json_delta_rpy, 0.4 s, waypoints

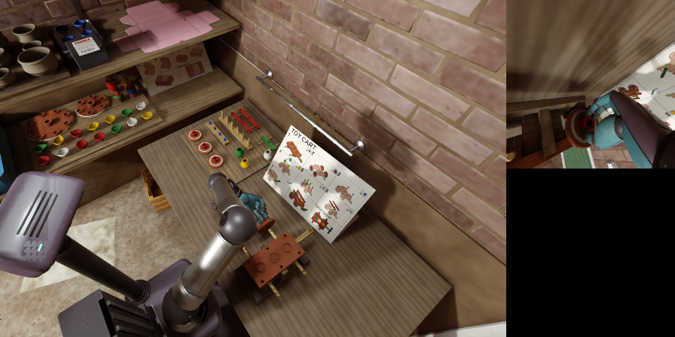R 452 87 894, 0 -100 -2, 70 1 -71, 19, tips 15 29 124, 24 64 125, 6 63 126, -10 43 56, -22 41 51. Base. Camera 164 -252 1865, 34 48 -81, 81 -59 -1

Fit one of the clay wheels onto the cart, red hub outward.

{"arm": {"position": {"x": -0.4, "y": -12.2, "z": 1.5}, "rotation": {"roll": -2.1, "pitch": 0.0, "yaw": 1.1}, "grip": 0.05, "thumb": {"thumb_x": 2.0, "thumb_y": 26.7, "thumb_z": -10.0}, "index": {"index_x": -2.1, "index_y": -13.8, "index_z": -4.1}, "middle": {"middle_x": -0.6, "middle_y": -13.0, "middle_z": -5.4}, "ring": {"ring_x": -0.1, "ring_y": 0.3, "ring_z": -0.3}, "little": {"little_x": 0.7, "little_y": -0.8, "little_z": 0.9}}, "base": {"forward": -0.1, "left": 0.0, "turn_left": 0.0}}
